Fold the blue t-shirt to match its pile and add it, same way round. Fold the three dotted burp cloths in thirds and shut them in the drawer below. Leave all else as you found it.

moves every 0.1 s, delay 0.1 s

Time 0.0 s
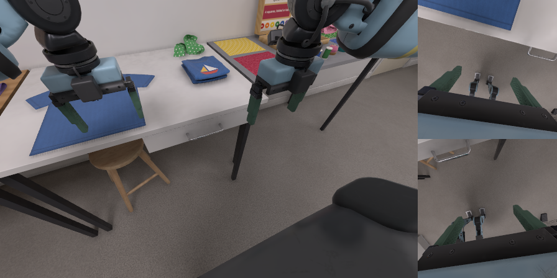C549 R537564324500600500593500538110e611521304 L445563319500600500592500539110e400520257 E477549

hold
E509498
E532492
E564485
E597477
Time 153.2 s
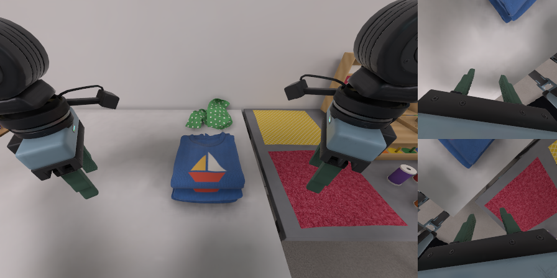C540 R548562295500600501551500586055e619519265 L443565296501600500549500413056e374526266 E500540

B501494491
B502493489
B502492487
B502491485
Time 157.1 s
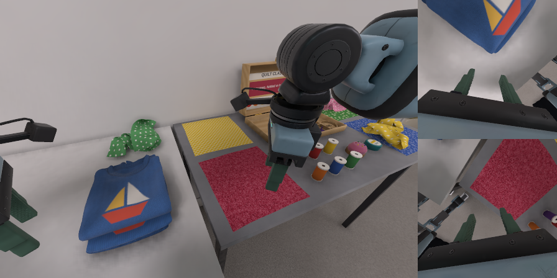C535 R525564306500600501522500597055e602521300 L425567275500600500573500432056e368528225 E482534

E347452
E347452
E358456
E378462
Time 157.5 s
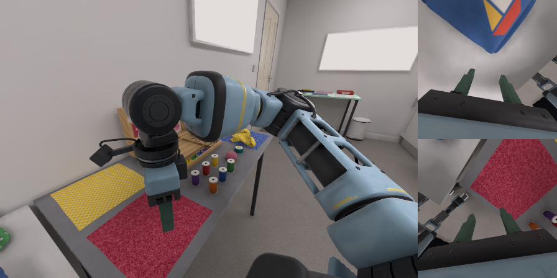C522 R465569303500600500451500587055e526527349 L412572212500600501600500499056e404533137 E440521

E405470
E438480
hold
hold
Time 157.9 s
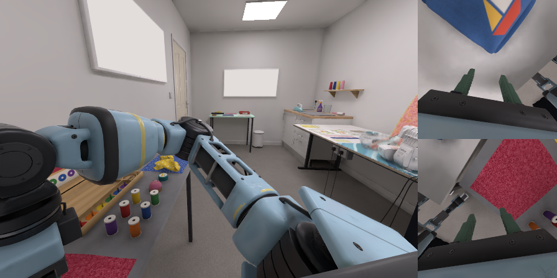C516 R442572288499600500426500567055e485529352 L421575185500600501595500531056e437536111 E421515

hold
hold
hold
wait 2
B496498498
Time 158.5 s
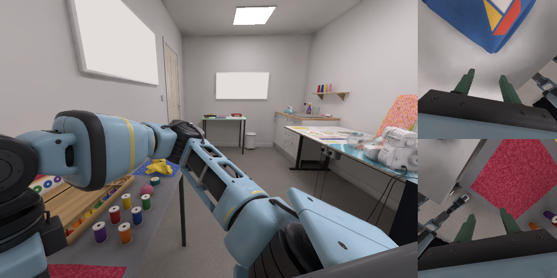C515 R441572287499600500424500565055e482529351 L422575183500600501594500533056e440536109 E420515

B486495494
B472490489
B460485484
B451482481
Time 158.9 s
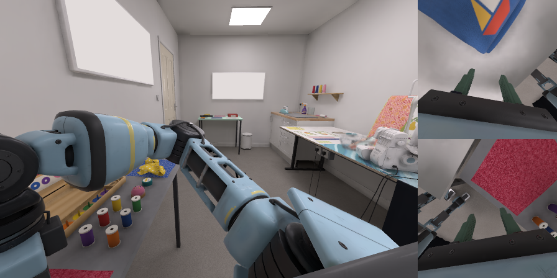C515 R441572287500600500424500565055e482529352 L422575183500600501594500533056e441536110 E420515

B446480478
B445480478
B448482479
B454484482
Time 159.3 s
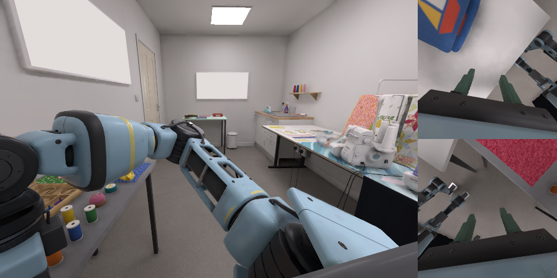C515 R440572287499600500424499565055e481529351 L422575183500600500594500533056e440536109 E420515

B464487485
B477491490
B491496495
B501498496
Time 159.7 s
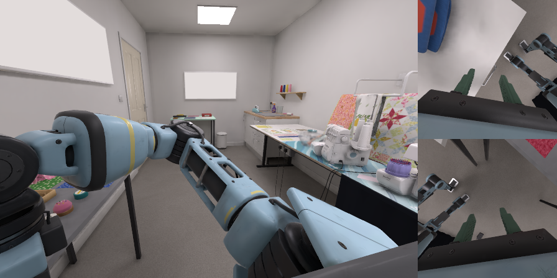C515 R440572287499600500424499565055e480529351 L422575183499600500594500533056e439536109 E420515

B506497491
B508493483
B510488474
B512485466
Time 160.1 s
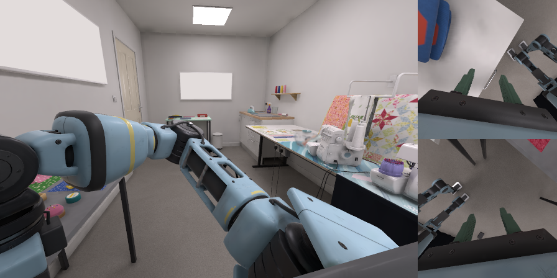C515 R441572287499600500424499565055e482529352 L422575183500600501594500533056e440536110 E420515

B515482459
B517479453
B520476447
B522473441
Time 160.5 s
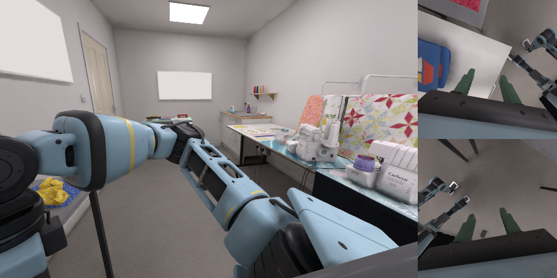C515 R441572287499600500424499565055e482529352 L422575183500600501594500533056e440536110 E420515

B524471436
B525469431
B526467427
B528465424
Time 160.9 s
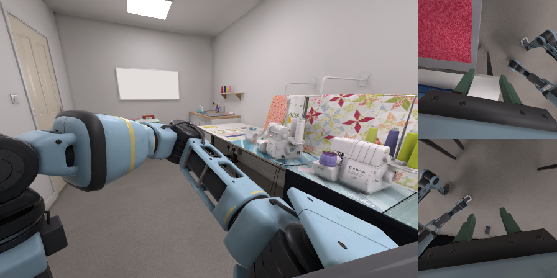C515 R441572287499600500424499565055e482529352 L422575183500600501594500533056e441536110 E420515

B529464422
B529463420
B529463418
B529463418
